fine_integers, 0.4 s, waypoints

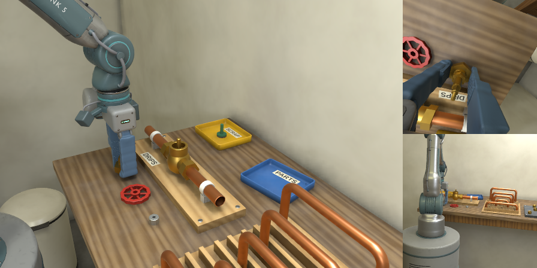R 370 52 14, 1 0 -100, 0 100 0, 37. Camera 164 -662 458, 44 77 -46, 87 -49 0
37024,5221,1445,59,31365,0,3724

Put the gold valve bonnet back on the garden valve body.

37160,4383,6163,-7536,30484,-89,2734
